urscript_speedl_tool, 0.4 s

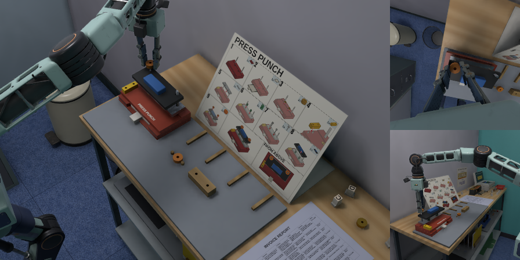R -143 967 1100, 0 100 0, 93 0 -37, 28. Base. Camera 1117, 0 76 64, 100 0 0

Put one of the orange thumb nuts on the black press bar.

speedl(in_tool([0.001, -0.001, 0.024, 0.00, 0.00, 0.00]), a=5)
rq_move(209)
set_base([0.000, 0.000, 0.000])
